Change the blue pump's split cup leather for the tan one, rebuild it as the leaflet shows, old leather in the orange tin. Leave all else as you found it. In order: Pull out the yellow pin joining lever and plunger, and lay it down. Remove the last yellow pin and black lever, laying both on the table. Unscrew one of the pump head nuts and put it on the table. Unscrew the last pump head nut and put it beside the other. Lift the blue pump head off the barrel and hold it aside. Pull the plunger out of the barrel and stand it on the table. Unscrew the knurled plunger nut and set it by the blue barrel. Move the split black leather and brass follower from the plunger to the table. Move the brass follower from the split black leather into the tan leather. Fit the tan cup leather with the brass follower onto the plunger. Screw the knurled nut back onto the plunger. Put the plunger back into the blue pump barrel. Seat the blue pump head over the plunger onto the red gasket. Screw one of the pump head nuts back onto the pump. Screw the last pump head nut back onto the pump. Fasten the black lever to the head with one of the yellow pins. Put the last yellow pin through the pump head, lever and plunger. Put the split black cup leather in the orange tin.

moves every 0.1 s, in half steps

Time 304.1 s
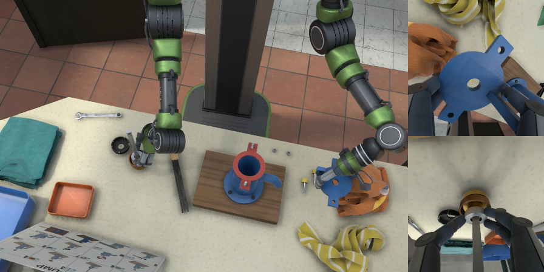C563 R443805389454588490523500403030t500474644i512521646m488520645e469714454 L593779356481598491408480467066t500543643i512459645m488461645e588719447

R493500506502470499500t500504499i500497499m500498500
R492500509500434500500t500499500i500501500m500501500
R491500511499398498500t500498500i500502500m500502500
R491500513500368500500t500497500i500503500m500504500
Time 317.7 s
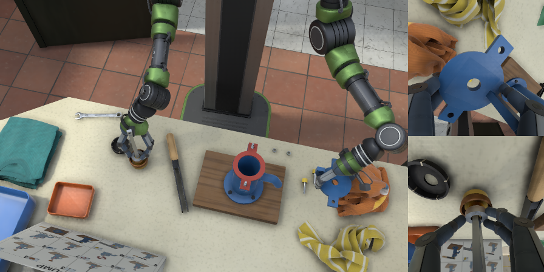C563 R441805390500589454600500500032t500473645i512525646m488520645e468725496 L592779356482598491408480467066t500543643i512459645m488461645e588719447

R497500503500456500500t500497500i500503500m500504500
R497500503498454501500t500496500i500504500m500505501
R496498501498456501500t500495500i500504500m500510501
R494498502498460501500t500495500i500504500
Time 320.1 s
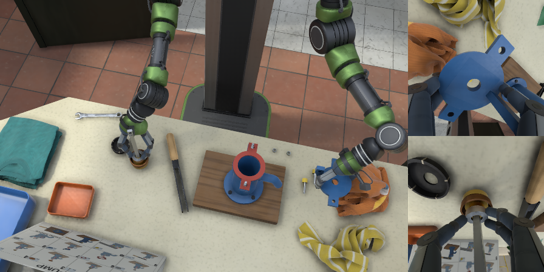C563 R441805390500589454600499497030t500476645i512525646m488522645e468725497 L593779356481598491408480467066t500543643i512459645m488461646e588719447

R502502499501562502500
R500502500501550502500t500514496
R498502501501534502500
hold
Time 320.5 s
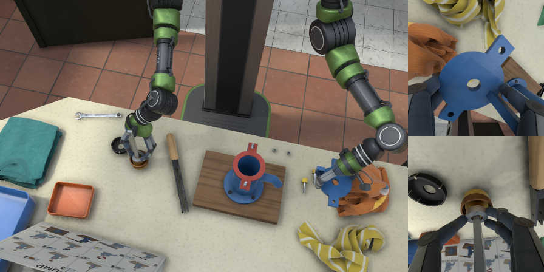C563 R442805390487588455596500472030t500477645i512525646m488522646e468725492 L593779356481598491408480467066t500543643i512459645m488461646e588719447

Rt500511497i500489497m500493499
Rt500512496i500488496m500492498
hold
R497504503i500488497
Rt500509498i500491498m500494499
R497502503502494499500t500503499i500497499m500498499
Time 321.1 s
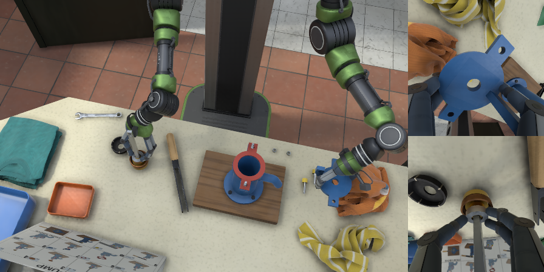C563 R442805390486588455595500470030t500476645i512525646m488522646e468725491 L593779356481598491408480467066t500543643i512459645m488461646e588719447

R497500505502484499500t500499500i500501500m500501500
R497500505502464499500t500498500i500502500m500502500
R495500506500446500500t500497500i500503500m500504501
R495500504500436500500t500496500i500504500m500505501
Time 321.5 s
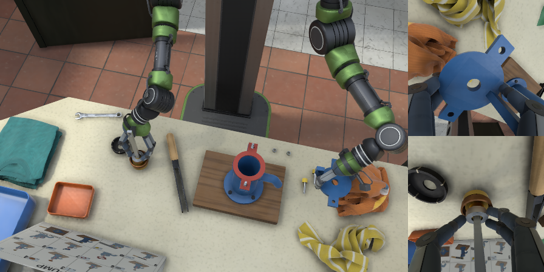C563 R442805390496589454599499489036t500473645i512528646m488524646e468725494 L592779356481598491408480467066t500543643i512459645m488461646e588719447

R495500504498434501500t500494500i500503500m500508501
R495498504498438501500i500502500
R495498504498444501500m500504500
R494498502498450501500
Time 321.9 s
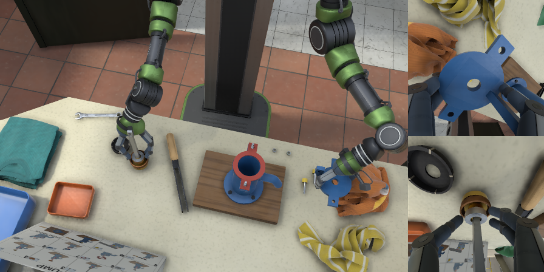C563 R441805390511589455598499522045t500468645i512530646m488531646e468725499 L592779356481598491408480467066t500543643i512459645m488461646e588719447

R494498502498456501500
R494498502498460501500
R494498502498464501500t500503500i500496500m500496500
R496498501498470501500t500504500i500495500
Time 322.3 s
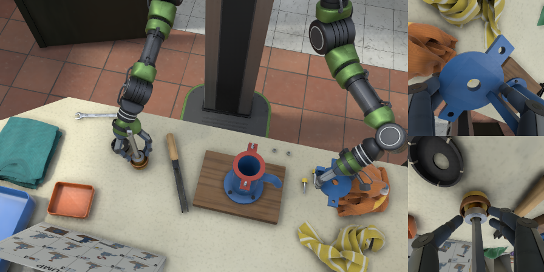C563 R441805390520589458590499543043t500469645i512529646m488529646e468725499 L592779356481598491408480467066t500543643i512459645m488461646e588719447

R496498501498476501500m500496500
R498498501500484500500t500504500i500495500m500496500
Rt500504500i500496500m500496500
R499498502500498500500m500496500
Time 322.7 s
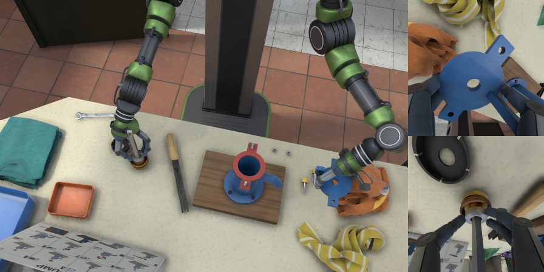C563 R441805390524589460586499551034t500473645i512524647m488525646e468725498 L592779356482598491408480467066t500543643i512459645m488461646e588719447

R499500502500504500500m500499500
R501500504500508500500t500508498i500494498m500495499
R501502504500512500500t500514495i500489496m500490497
R501502504500514500500t500515495i500489497m500489497
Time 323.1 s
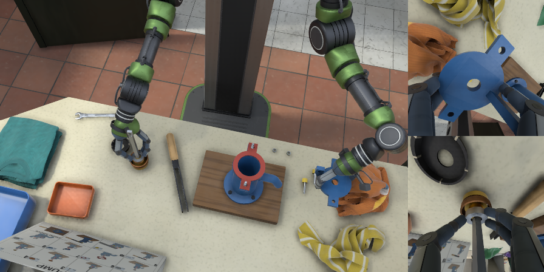C563 R441805390522589459588500547030t500475645i512522646m488522646e468725499 L592779356482598491408480467066t500543643i512459645m488461646e588719447

R501502504500516500500t500516495i500488497m500489497
R501502504500518500500
R501502502500520500500m500491498
R501502502500520500500
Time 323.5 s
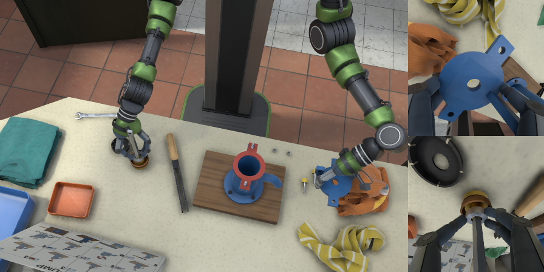C563 R441805390519589457592499538029t500476645i512522646m488521645e468725499 L592779356481598491408480467066t500543643i512459645m488461646e588719447

R501502502501520502500
R501502502501522502500t500514496
R499502502501522502500
R499502502499520502500
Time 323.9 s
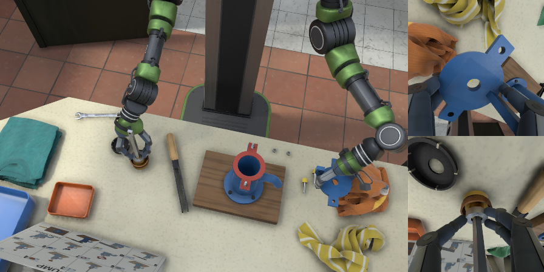C563 R441805390514589456596499528029t500476645i512522646m488522645e468725499 L593779356481598491408480467066t500543643i512459645m488461646e588719447

R498502501499516502500t500513496i500489497m500493499
R498502501499512502500
Rt500512497
R498502501500504500500
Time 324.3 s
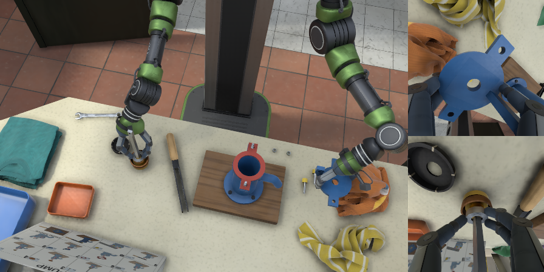C563 R441805390511588454597500523029t500476645i512523646m488522645e468725499 L593779356481598491408480467066t500543643i512459645m488461646e588719447

hold
Rt500511497i500489497m500494499
Rt500510497i500490497
Rt500508498i500492498m500496500
R498500501501498502500t500503499i500497499m500498500
R498500501501496502500t500499500i500501500m500501500
R498500501501490502500t500498500i500502500m500502500
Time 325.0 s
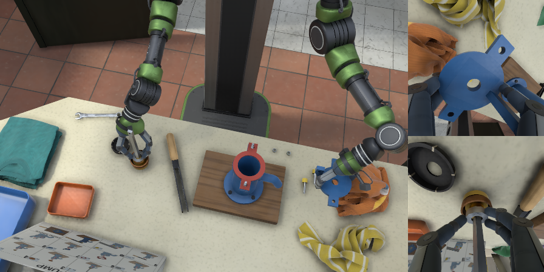C563 R441805390511589455597500523031t500475645i512524647m488522645e468725499 L592779356481598491408480467066t500543643i512459645m488461646e588719447

R498500501500484500500t500497500i500503500m500504500
R498500501500480500500t500496500i500504500m500506501
R496500501500478500500t500495500i500506500m500509501 Li500520499m500516498
R497498503498478501500m500508501
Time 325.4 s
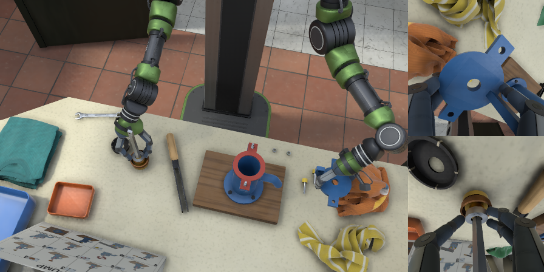C563 R441805390515589457595500532040t500471645i512528647m488527646e468725499 L592779356482598491408480467066t500543643i512459645m488461645e588719447

R496498501498480501500i500503500m500504501
R499498502498482501500
R499498502500482500500t500499500
R498498501500482500500
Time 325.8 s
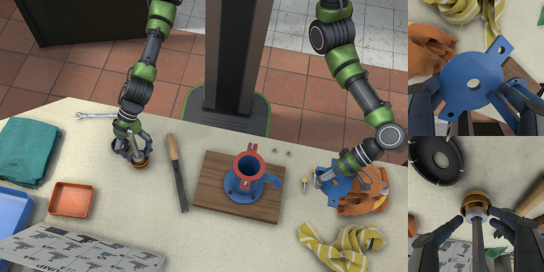C563 R441805390519589458591500542046t500468645i512531647m488531647e468725499 L592779356481598491408480467066t500543643i512459645m488461645e588719447

R496498501500484500500t500504500i500496500m500496500
R496498501500486500500i500495500m500495500
R497498503500488500500t500504500i500495500m500495500
Rt500504500i500495500m500495500
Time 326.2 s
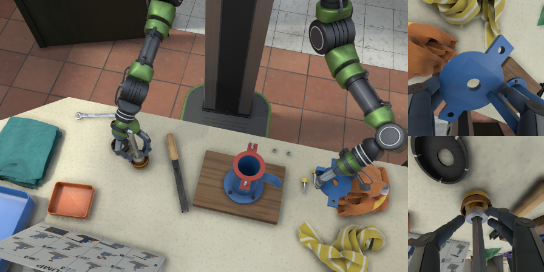C563 R441805390523589460587500549038t500472645i512527647m488527647e468725499 L592779356481598491408480467066t500543643i512459645m488461645e588719447

Rt500504500i500495500m500495500
R501500502500506500500t500500501i500499500m500499500
R501500504500518500500t500505499i500496499m500496499
R503502503500536500500t500512496i500492497m500492497
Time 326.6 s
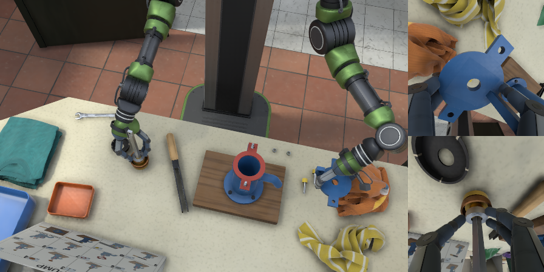C563 R441805390522589460588500548034t500473646i512524647m488524647e468725499 L592779356482598491408480467066t500543643i512459645m488461645e588719447

R503502503500550500500t500515495i500490497m500489497
R505502503500568500500m500491497
R505502503498584501500t500514496i500490498m500490498
R504502501499604502500
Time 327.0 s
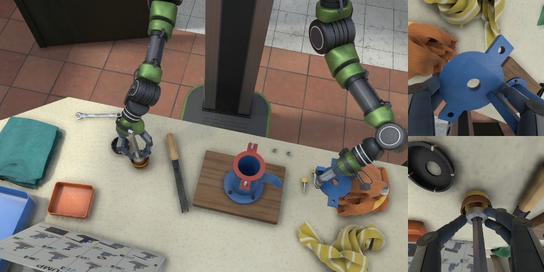C563 R442805390510589455598499519029t500476645i512522646m488522645e468725498 L592779356482598491408480467066t500543643i512459645m488461645e588719447

R504502499499620502500
R503502497499636504500
R503504495501648504500t500512496m500491498
R503504497503652503500t500511496i500491497
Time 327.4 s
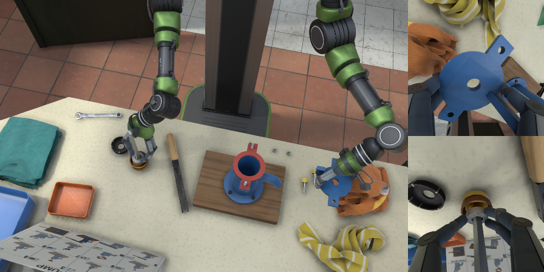C563 R442805389479588458588498453029t500477645i512522646m488522645e468724485 L593779356481598491408480467066t500543643i512459645m488461645e588719447

R503504497505650503500t500510497m500492499
R502502501504626501500
R499502504506596500500t500509498i500494499m500494500
R496500509506550500500t500503499i500498500m500498500
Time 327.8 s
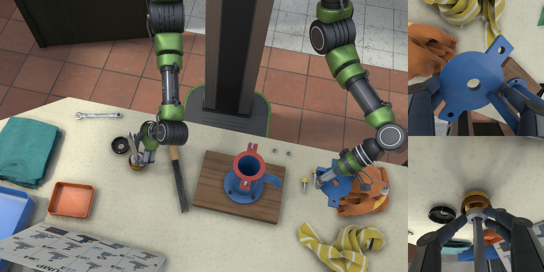C563 R443805388456588481536499407029t500476645i512522646m488522645e470717460 L593779356481598491408480467066t500543643i512459645m488461645e588719447

R495500510504504499500t500499500i500501500m500501500
R496502514504448499500t500498500i500502500m500502500
R494502514501402498500t500496500i500503500m500503500
R492502517502370499500t500495500i500504500m500504500
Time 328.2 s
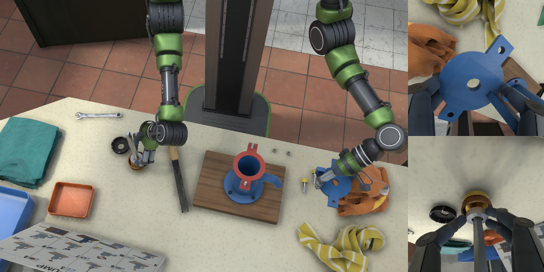C563 R442805389459588477548500412034t500474645i512525646m488524645e469719465 L592779356481598491408480467066t500543643i512459645m488461645e588719448

R492498515502352499500t500495500i500506500m500507501
R491496513501348502500m500507501
R491496511501352504500t500497500i500505500
R492496509499366504500t500498501m500501501
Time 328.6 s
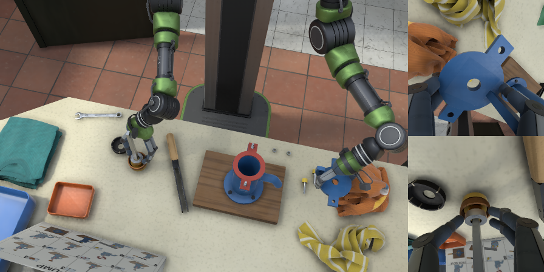C563 R442806389488589456596499472045t500469645i512530646m488532646e468725490 L592779356481598491408480467066t500543643i512459645m488461645e588719447

R492496507497382503500i500501500
R493496506497400503500m500499500
R493496504496416501500i500496501m500496500
R492494502496434501500i500491501m500495500
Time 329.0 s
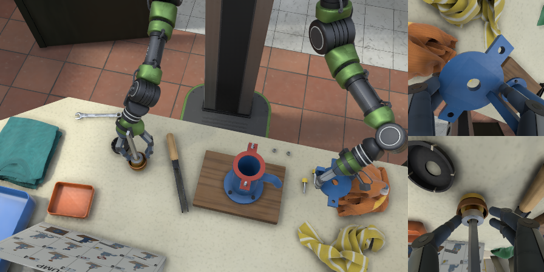C563 R442806390515589457595499530047t500466646i512531646m488531647e468725499 L592779356481598491408480467066t500543643i512459645m488461645e588719447

R492494500496452501500i500495500m500495500
R494496500496468501500t500501500i500494500m500495500
Rm500495500
R499500502498500501500t500505499i500496499m500497499
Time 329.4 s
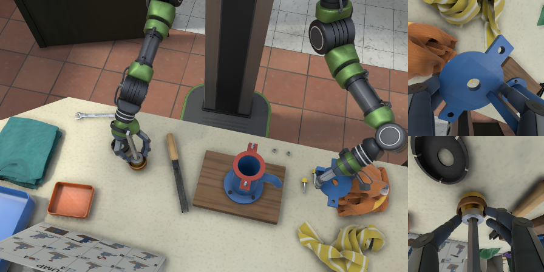C563 R441805390523589460587499550041t500466646i512523647m488525647e468725498 L592779356482598491408480467066t500543643i512459645m488461645e588719447

R501500504498516501500t500511497i500493498m500495498
R504502505500534500500t500516496i500490497m500491497
R506502505500550500500t500516496i500491497
R506500505500568500500t500515496i500490497m500490497
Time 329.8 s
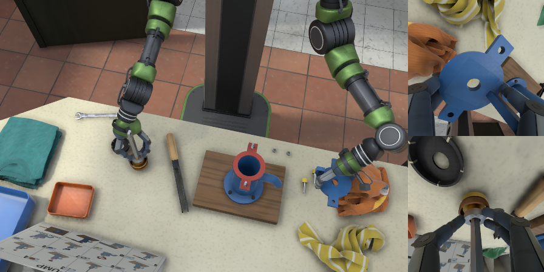C563 R441805390518589457593499538030t500473644i512518645m488520645e468725499 L592779356482598491408480467066t500543643i512459645m488461645e588719447

R505500503501584502500i500490497m500490498
R504500501499604502500i500490497
R503500497499620502500t500514496m500490498
R503502497499636504500i500490497m500489498
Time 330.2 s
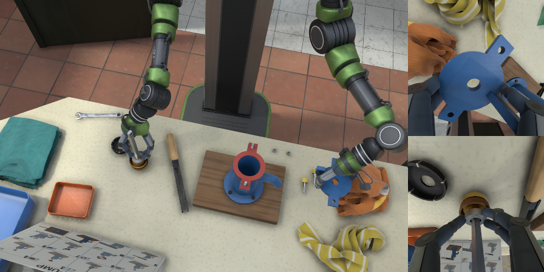C563 R442805390496589454599499489028t500474644i512518645m488520645e468725495 L593779356481598491408480467066t500543643i512459645m488461645e588719447

R503502495501648504500
R503502497503654503500
R501502498505650503500
R500502500505628503500t500512497m500491498
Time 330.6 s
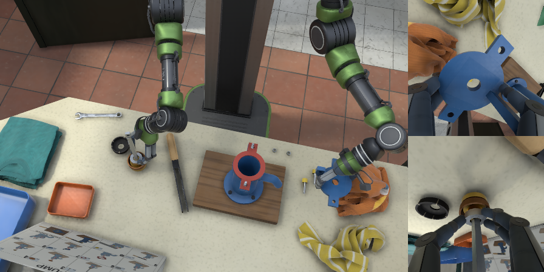C563 R443805389464588469562498422028t500474644i512517645m488520645e469721471 L593779356481598491408480467066t500543643i512459645m488461645e588719447

R499502504505598503500
R496502507504562501500i500491498
hold
hold
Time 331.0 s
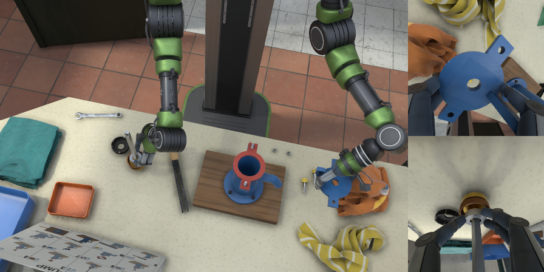C563 R442805388454588487525499403028t500474645i512517646m488521645e469715455 L593779356481598491408480467066t500543643i512459645m488461645e588719447

R496502509504506499500t500511497
Rt500510497i500492497
Rt500509497m500492498
Rt500509498
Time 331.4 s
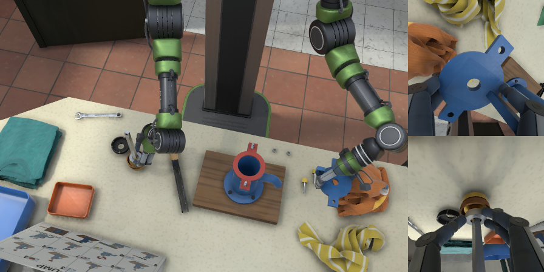C563 R442805389454588489523500403028t500475644i512518646m488521645e469714454 L593779356481598491408480467066t500543643i512459645m488461645e588719447

R496502507502500499500t500507498i500494498m500494499
R492502507502488499500t500502500i500498500m500498500
R485500506502472499500t500499500i500501500m500501500
R483500507501434498500t500498500i500502500m500502500
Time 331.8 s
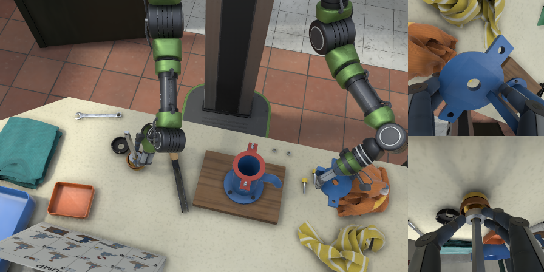C563 R442805389454588487528500404029t500474645i512519646m488521645e469715456 L593779356481598491408480467066t500543643i512459645m488461645e588719447

R486500508501398498500t500497500i500503500m500504500
R487500512502368499500t500496500i500504500m500505501
R489498512501352502500t500495500i500511500m500508501
R489496514499348502500t500495500i500512500m500507501
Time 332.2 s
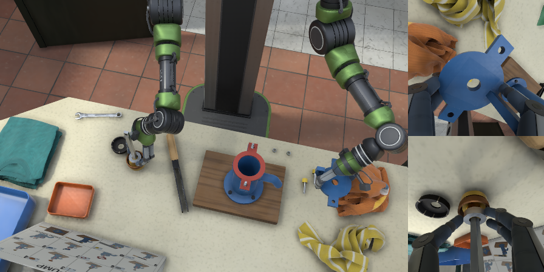C563 R440805388472589464577499436040t500468645i512524646m488526646e468723478 L592779356481598491408480467066t500543643i512459645m488461645e588719447

R491496513499352502500t500498500i500512500
R493496510499366502500t500501500i500510500m500502500
R492494507497382503500i500501500
R491494505495400504500i500497500
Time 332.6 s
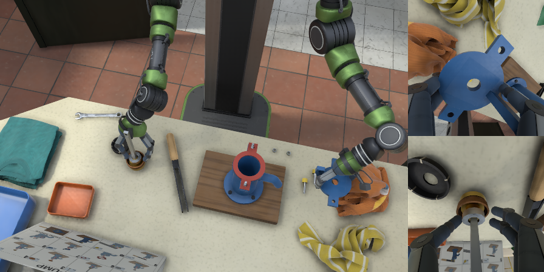C563 R440806389504590456600498505049t500467645i512535646m488531646e467725495 L592779356481598491408480467066t500543643i512459645m488461645e588719447

R490496503495416504500t500499500m500496500
R492494500494434502500i500489500
R492496500496452501500i500489500m500495500
R494496502496468501500i500496500m500496500
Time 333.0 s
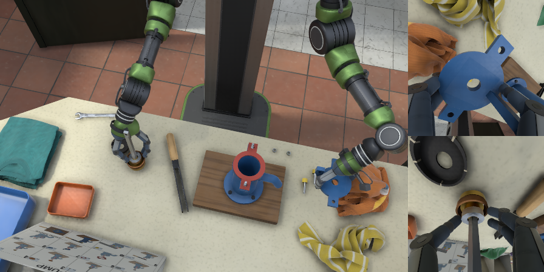C563 R440805389521589459590499544044t500466645i512526646m488527646e468725498 L592779356482598491408480467066t500543643i512459645m488461645e588719447

Ri500496500m500496500
R499498502498500501500i500500501m500500501
R499500504500516500500t500505500i500496500m500498500
R501502504500534500500t500503500i500498500m500497500
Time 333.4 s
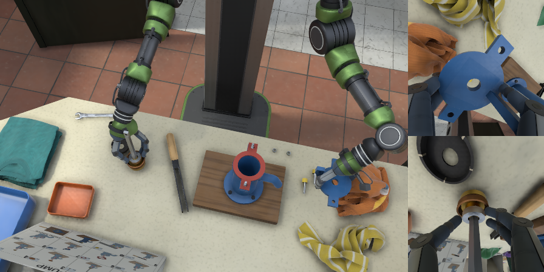C563 R440805389523589459588499548041t500467645i512523647m488525647e468725498 L592779356482598491408480467066t500543643i512459645m488461645e588719447

R504502505500550500500t500506501m500497500
R506502505500568500500t500505499i500496499m500496499
R505500503501584502500t500511498i500493498m500492498
R504500501501604502500t500515495i500490496m500489496
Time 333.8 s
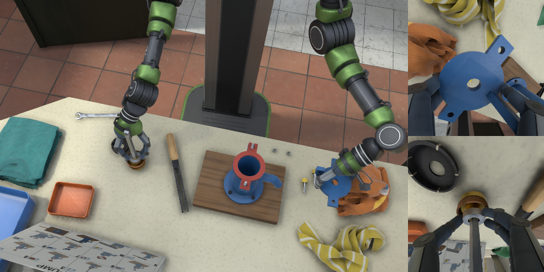C563 R440806390510589455598499518033t500470645i512519646m488521646e468725498 L592779356482598491408480467066t500543643i512459645m488461645e588719447

R506498498499620502500i500491497
R505498496499636502500t500515496i500489497m500487496
R505498494501646504500
R505498494503652503500
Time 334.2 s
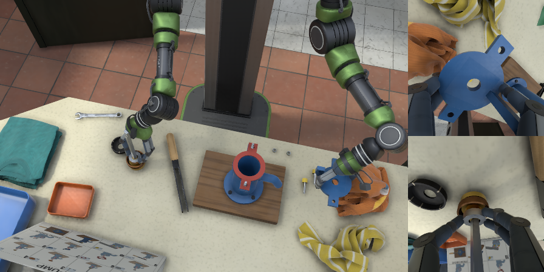C563 R441806389479588458588499452031t500471644i512518645m488521646e468724484 L593779356482598491408480467066t500543643i512459645m488461645e588719447

R505498494503650503500
R504496499504626501500
R502496501504596501500t500511498i500492498m500491498
R500494506504548501500t500504499i500497499m500497499
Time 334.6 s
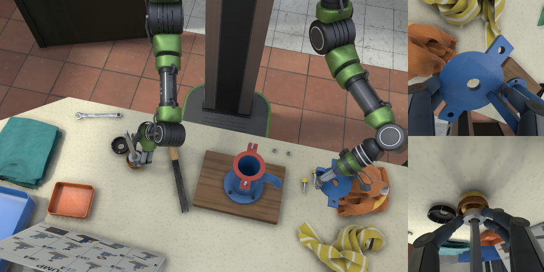C563 R441806388456588483536499407031t500471645i512518645m488520646e469716459 L593779356482598491408480467066t500543643i512459645m488461645e588719447

R498494507504502499500t500499500i500501500m500501500
R496496509501448498500t500498500i500502500m500502500
R495496512499402498500t500497500i500503500m500503500
R493496512499370498500t500497500i500503500m500504500
